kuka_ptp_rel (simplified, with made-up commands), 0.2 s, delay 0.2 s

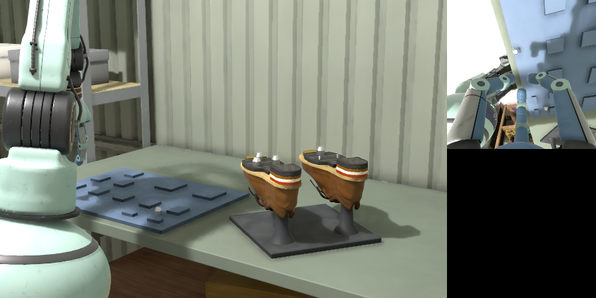R joints -44 11 126 -12 36 95, 253 259 909, 1 0 -100, 74 -67 1, 24, tips 0 -21 146, 18 10 146, -17 10 146. Torso joints 232. Base. Camera -780 -982 1295, 78 59 -23, 60 -80 -1

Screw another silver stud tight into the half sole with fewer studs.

PTP_REL {A1 -0.87, A2 3.72, A3 0.23, A4 -1.68, A5 -3.84, A6 -0.22}
GRIP(24.9)
